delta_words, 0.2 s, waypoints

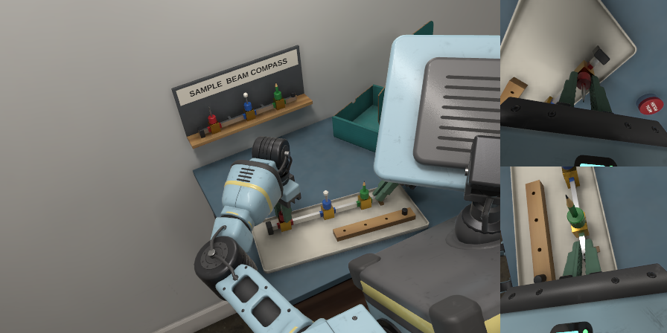R 200 868 897, -63 77 -13, -21 -1 98, 7. L -58 843 843, 1 100 1, -66 0 75, 21. Base. Camera 898, -11 62 78, 99 17 0

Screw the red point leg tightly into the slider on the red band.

R right 0 tipaway 0 close 7 L cw 25 close 2 B500500500
